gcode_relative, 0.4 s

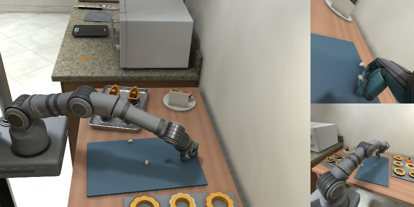R 662 -106 869, 0 0 -100, 83 55 0, 4, tips 14 26 90, 15 48 91, 6 37 60. Base. Camera 412 -975 1746, 10 81 -58, 99 -9 5

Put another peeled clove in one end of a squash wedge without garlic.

G91 G1 X-3.6 Y4.0 Z32.4 A-0.1 B-0.5 C4.7 S0.2
